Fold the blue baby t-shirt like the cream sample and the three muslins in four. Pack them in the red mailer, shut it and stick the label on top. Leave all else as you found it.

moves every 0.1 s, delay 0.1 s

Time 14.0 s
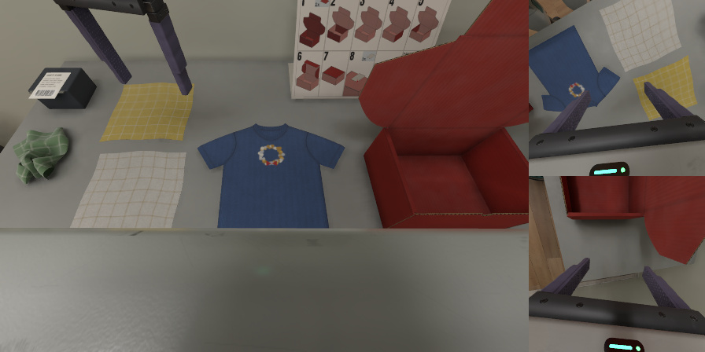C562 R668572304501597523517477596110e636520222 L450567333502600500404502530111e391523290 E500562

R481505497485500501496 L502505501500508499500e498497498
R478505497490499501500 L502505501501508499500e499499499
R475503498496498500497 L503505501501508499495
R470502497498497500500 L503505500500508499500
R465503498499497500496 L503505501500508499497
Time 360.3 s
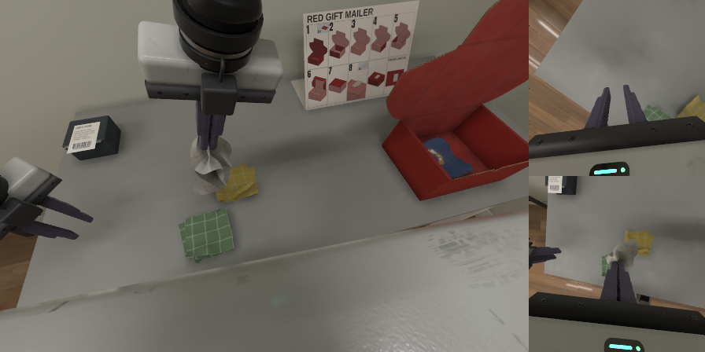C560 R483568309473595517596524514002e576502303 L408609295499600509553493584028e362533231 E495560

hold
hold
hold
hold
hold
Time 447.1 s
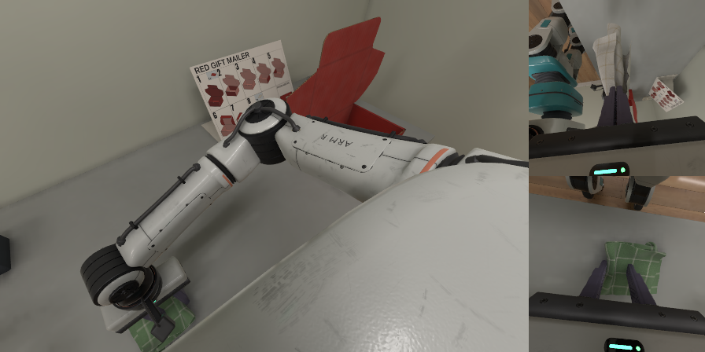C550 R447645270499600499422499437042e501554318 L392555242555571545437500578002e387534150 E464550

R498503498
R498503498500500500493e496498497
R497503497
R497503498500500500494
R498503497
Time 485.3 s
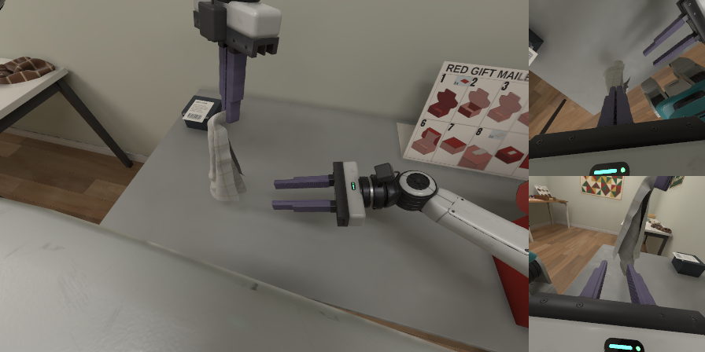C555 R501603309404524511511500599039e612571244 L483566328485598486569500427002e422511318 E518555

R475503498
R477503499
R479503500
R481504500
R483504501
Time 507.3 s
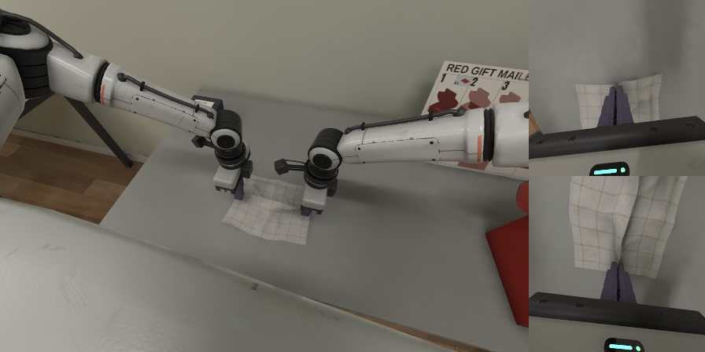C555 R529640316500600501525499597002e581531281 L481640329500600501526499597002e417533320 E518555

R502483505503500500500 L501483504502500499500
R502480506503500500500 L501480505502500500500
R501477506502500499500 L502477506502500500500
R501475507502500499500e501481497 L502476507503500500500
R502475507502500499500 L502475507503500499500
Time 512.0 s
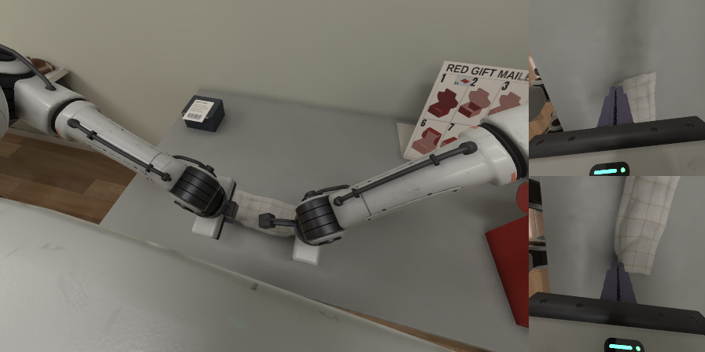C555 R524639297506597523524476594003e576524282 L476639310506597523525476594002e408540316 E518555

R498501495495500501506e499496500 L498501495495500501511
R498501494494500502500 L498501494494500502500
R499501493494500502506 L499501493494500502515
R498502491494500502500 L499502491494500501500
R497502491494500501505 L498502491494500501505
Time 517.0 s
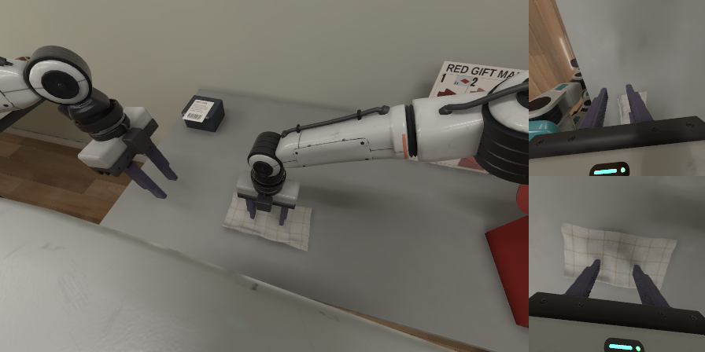C555 R501638310500600500597500475069e561533285 L443606316517598496526500597040e369533277 E518555

R501510500e499507500
R500507500e499505500
R500504500e499502500
R500503500
R500502500500500500492
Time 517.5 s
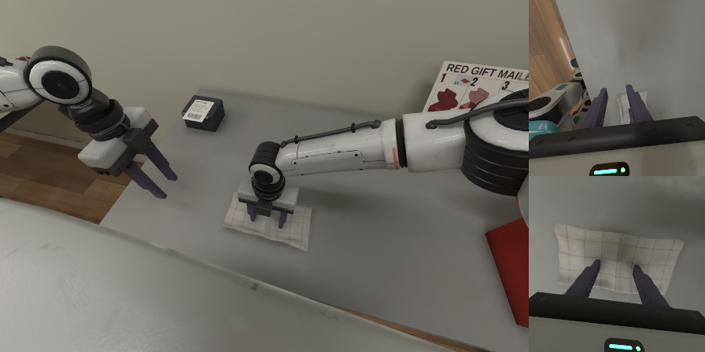C555 R501643310500600501597500475069e561537285 L443606316517598496526500597040e369533277 E518555

R501502500
R501502500500500500490
R502502500
R502502499500500500490
hold
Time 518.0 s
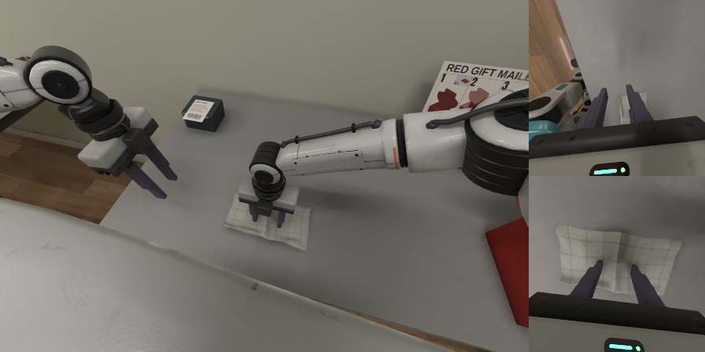C555 R501643310500600501597500474051e561537285 L443606316517598496526500597040e369533277 E518555

R502502499500500500493
hold
R502502499500500500493
hold
R502502500499500500494
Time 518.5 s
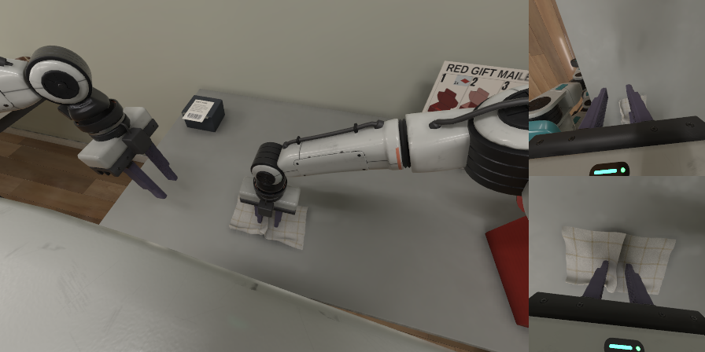C555 R502643310500600501597500475036e562537285 L443606316517598496526500597040e369533277 E518555

hold
R502502500500500500493
R503502499
R503502499500500500494
hold
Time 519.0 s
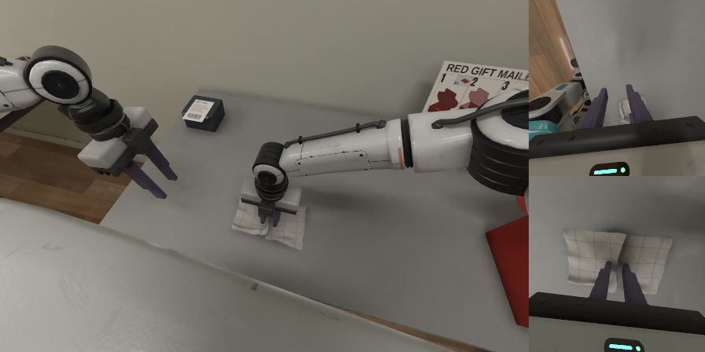C555 R503643310500600500597500475018e563537285 L443606316517598496526500597040e369533277 E518555

R502502500500500500493
hold
R502502499500500500496
hold
R502502499500500500495
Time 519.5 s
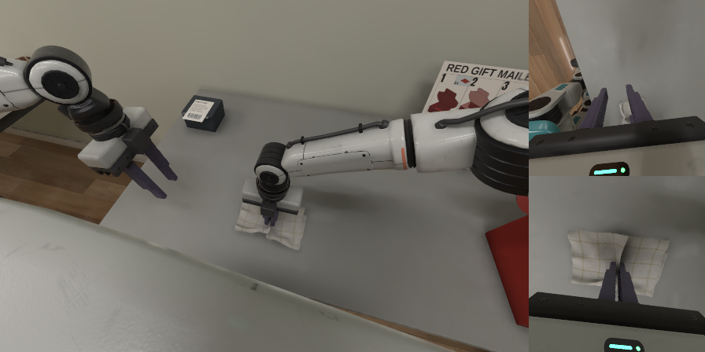C555 R503643310499600501597501474006e563537285 L443606316517598496526500597040e369533277 E518555

R503502499
hold
hold
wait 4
R501500500
R501499500
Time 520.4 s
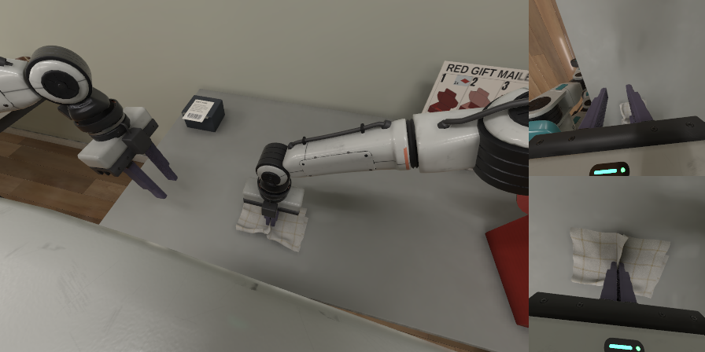C555 R504643309499600501597501475002e564537285 L443606316517598496526500597040e369533277 E518555

R501497500
R500494500
R500493500
R500492499
R500491499
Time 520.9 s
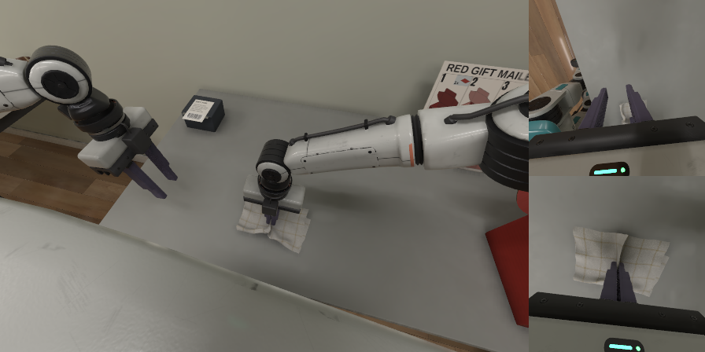C555 R504641309499600501597501474002e565535285 L443606316517598496526500597040e369533277 E518555

R500490500
R500489500
R500488500
R501487500e500490500
R501487500
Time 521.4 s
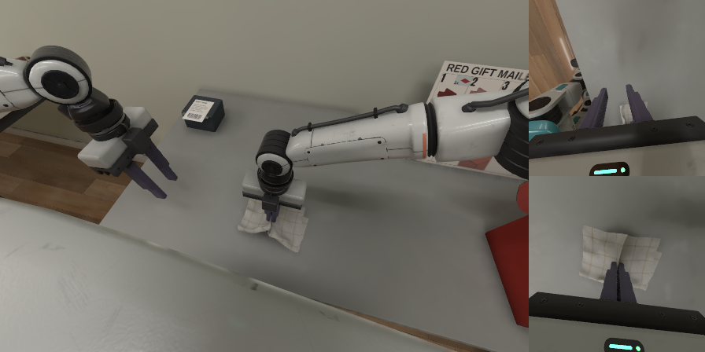C555 R504635309499600501597501474002e566532285 L443606316517598496526500597040e369533277 E518555

R500492500
hold
hold
hold
R500496500500500499500
R501492500
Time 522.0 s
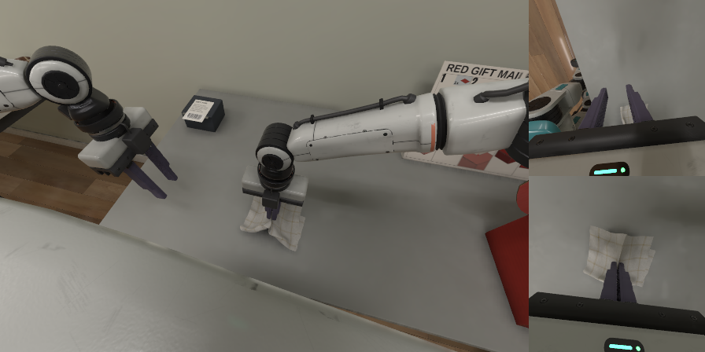C555 R504632309500600501597501474002e566529285 L443606316517598496526500597040e369533277 E518555

R500490500
R501491499499500499500
R501491499
R500490500
R500490500500500499500
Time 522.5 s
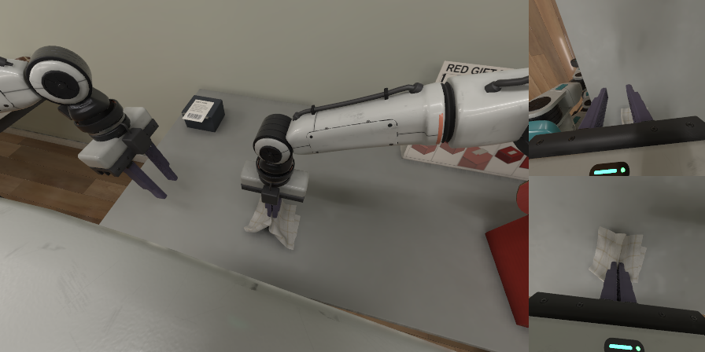C555 R505627309501600500597499475002e567526284 L443606316517598496526500597040e369533277 E518555

R501491500
R500491500499500499500
R500491500
R500494500500500499500
hold
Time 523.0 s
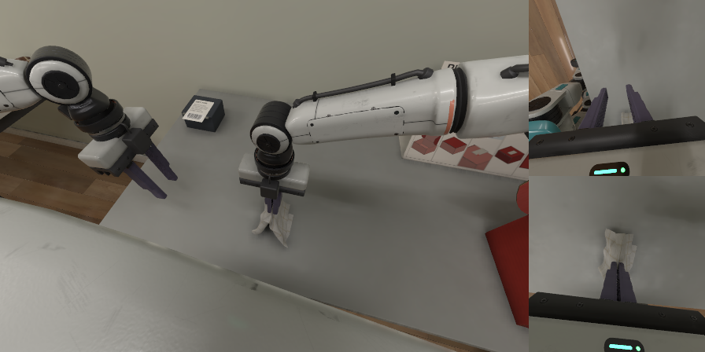C555 R505621309503600499597497475002e567523284 L443606316517598496526500597040e369533277 E518555

R500500500
hold
hold
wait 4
E499500
E485498
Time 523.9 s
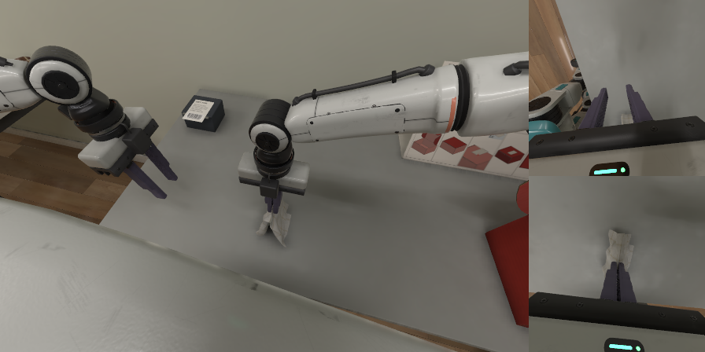C555 R505621309503600499597497475002e566523284 L443606316517598496526500597040e369533277 E518555

E458496
E424493
E393490
E373488
E366488
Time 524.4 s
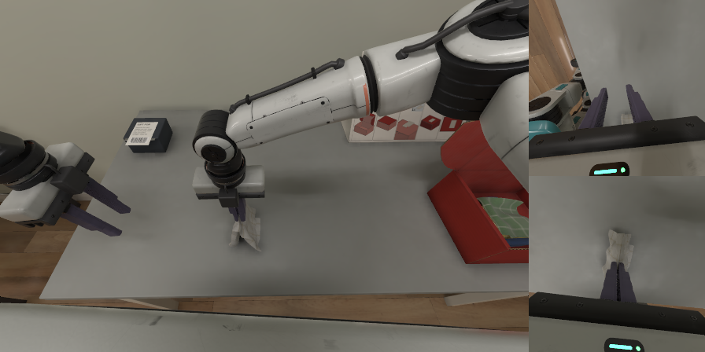C553 R479622306503600500600497508002e545524303 L418607292518598502492500600040e361534231 E499553

E374488
E397490
E431493
hold
hold
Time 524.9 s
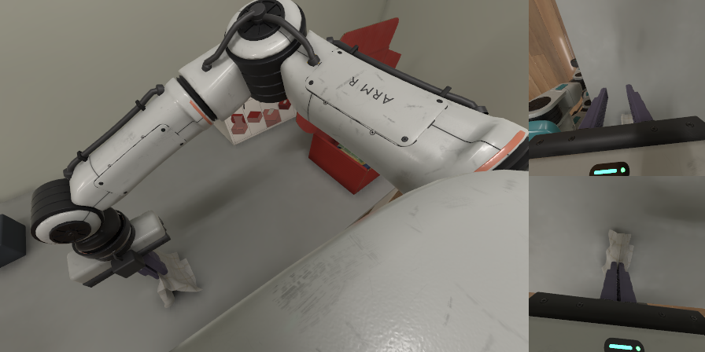C550 R441623282503600502579497561002e499525316 L398608237514598511439500580040e384535155 E466550

hold
hold
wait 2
R500499500
R500493500
R501485501e502489500
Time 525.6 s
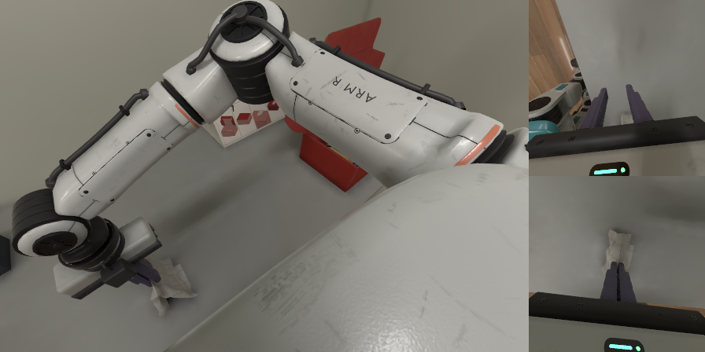C550 R440623280502600502577497563002e496525316 L398608234514598511437500578040e386535152 E464550

R502482502e503486500
R503483503501500499500
R504484503
R504484503
R505485504
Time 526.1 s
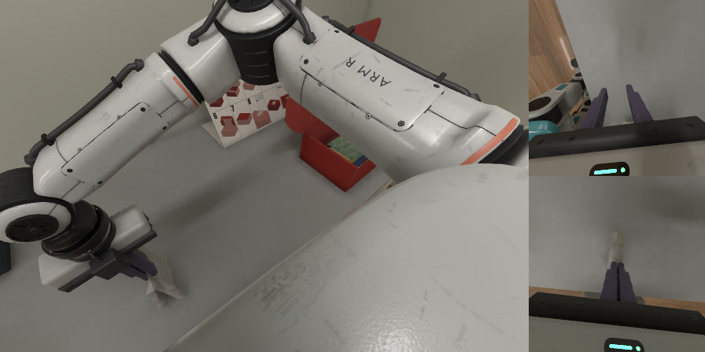C550 R441613282503600503577496563002e499518317 L398608234514598511437500578040e386535152 E464550

R506486505500500499500
R507486505
R509486507501500499500
R511487509
R513487511
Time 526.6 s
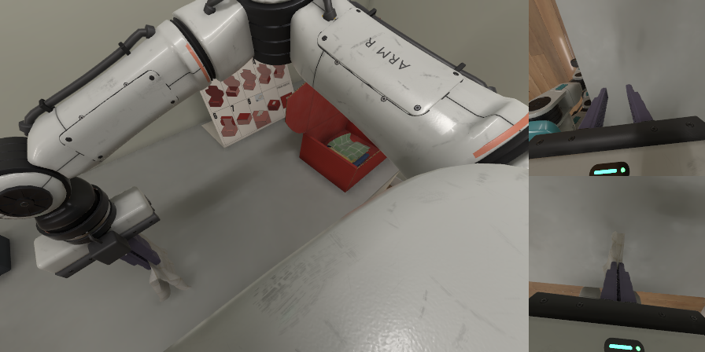C550 R445606285504600504577494563002e503514319 L398608234514598511437500578040e386535152 E464550

R517487513500500499500
R519488514501500498500
R521488516e520488508
R523489518
R526489520500500499500
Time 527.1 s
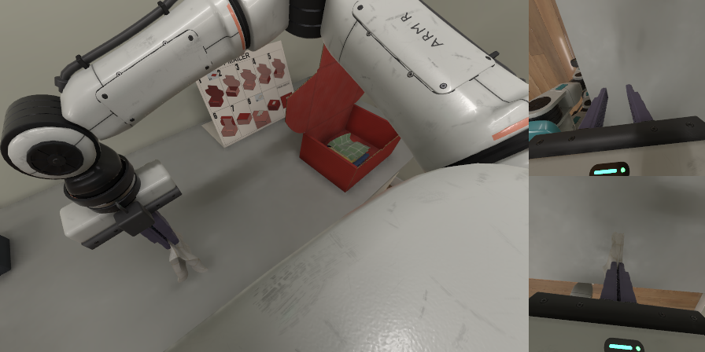C550 R455599293505600505577493563002e513509324 L398608234514598511437500578040e386535152 E464550

R528489522501500498500
R529489523
R530490524e534493509
R532491525
R531492524501500498500
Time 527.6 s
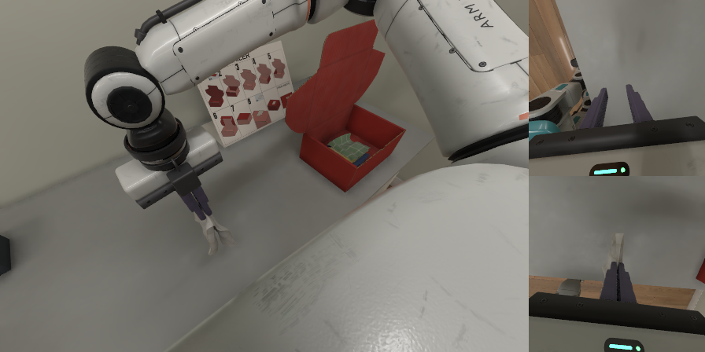C550 R473593306506600506577491563002e535505331 L398608234514598511437500578040e386535152 E464550

R519496515
R506499505
hold
hold
hold
